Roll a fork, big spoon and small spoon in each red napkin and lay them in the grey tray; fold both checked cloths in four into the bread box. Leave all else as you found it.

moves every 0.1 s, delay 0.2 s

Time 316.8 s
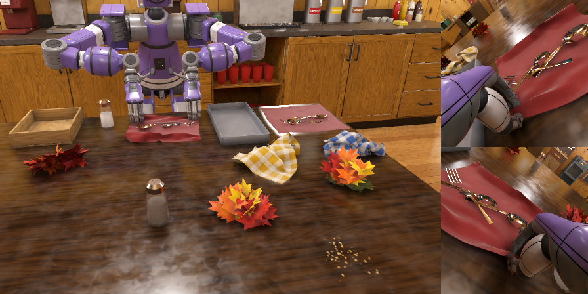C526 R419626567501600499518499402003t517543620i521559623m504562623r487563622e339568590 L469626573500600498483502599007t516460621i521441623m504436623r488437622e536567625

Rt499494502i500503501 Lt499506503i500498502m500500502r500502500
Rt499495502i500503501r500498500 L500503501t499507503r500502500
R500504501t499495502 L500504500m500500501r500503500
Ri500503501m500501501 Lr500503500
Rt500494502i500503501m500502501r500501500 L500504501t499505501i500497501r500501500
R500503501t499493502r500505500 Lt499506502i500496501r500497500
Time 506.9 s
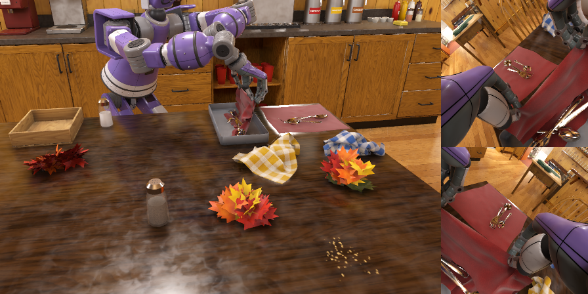C526 R527595533505600501595494531000t516545622i520557626m504553624r488550622e433560540 L519596574500600500400500507000t515455622i521443625m505445624r487446622e526535643

hold
R500499500 L500499500
R500498500500500501500 L500498500500501500500
R500497500 L501497500
R500496500 L501496501500502500500
R500495500500501500500 L501494501500502500500
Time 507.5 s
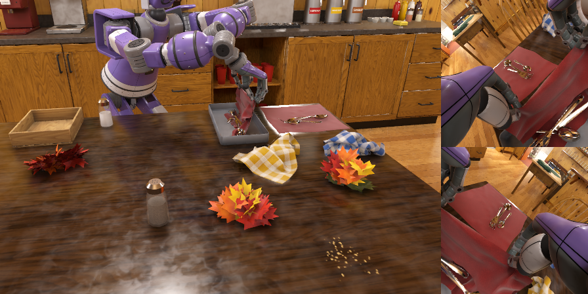C526 R528595533505600501595495530000t516545622i520557626m504553624r488550622e433559540 L519596574500600500400500507000t515455622i521443625m505445624r487446622e526535643

R501494500 L501493500500502500500
R501493500500501501500 L501493500500502500500
R501493500500501501500 L501493500500502500500
R501493500 L500493501500503500500e499493502
R500494500499501500500 L500493501
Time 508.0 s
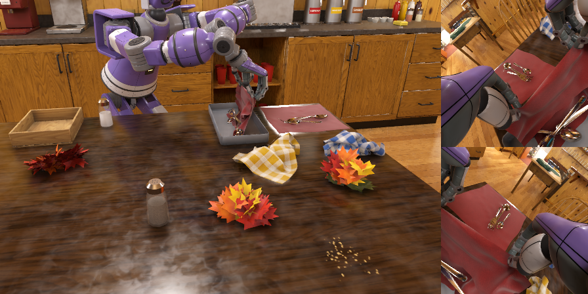C526 R528592533504600502595496529000t516545622i520557626m504553624r488550622e434558541 L520593574500600500401500511000t515455622i521443625m505445624r487446622e526534644

R500494500499502500500 L501493501500502500500
R500494499 L501493500500502500500
R501493499500501501500 L501493500500503500500
R501493500 L501493500500503500500
R501493500500501501500 L501493500500502500500
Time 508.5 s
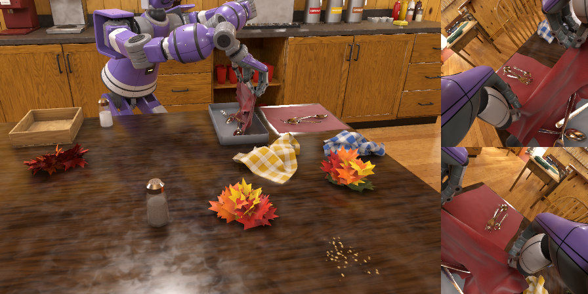C526 R528589533504600501596496527000t516545622i520557626m504553624r488550622e434556541 L520589574500600500401500515000t515455622i521443625m505445624r487446622e526531646

R500494499 L501494500500502500500
R500494499500501500500 L501494500500502500500
R500494500500501500500 L501493501500503500500
R501493500 L500493501
R501493500500501501500 L501493501500502500500
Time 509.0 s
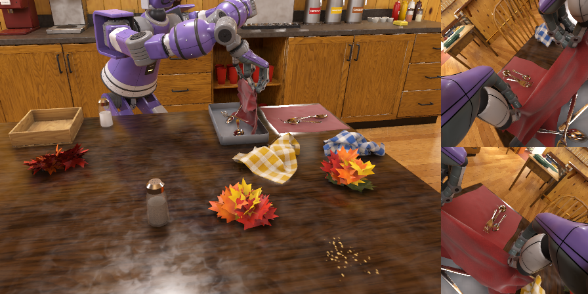C526 R528585533502600501597497526000t516545622i520557626m504553624r488550622e435554541 L521586574500600500402500519000t515455622i521443625m505445624r487446622e526530648

R501494499500502501500 L501493500500502500500
R500494499 L501493500500503500500
R500494500 L500494500500503500500
R501494500499501500500 L501494501
R501494500 L501493501500502500500
